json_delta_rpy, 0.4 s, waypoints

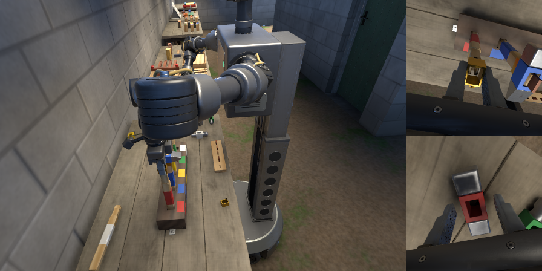R 262 -365 32, 0 0 -100, -75 -67 0, 56. L 375 348 287, 0 0 -100, 1 -100 0, 22. Base. Camera 235 891 818, -1 -80 -59, -100 5 -5

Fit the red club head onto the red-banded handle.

{"right": {"position": {"x": 0.0, "y": 0.4, "z": -16.7}, "grip": 0.14}, "left": {"position": {"x": 0.2, "y": -0.4, "z": -42.1}, "rotation": {"roll": 0.2, "pitch": -0.4, "yaw": 0.0}, "grip": 0.01}}
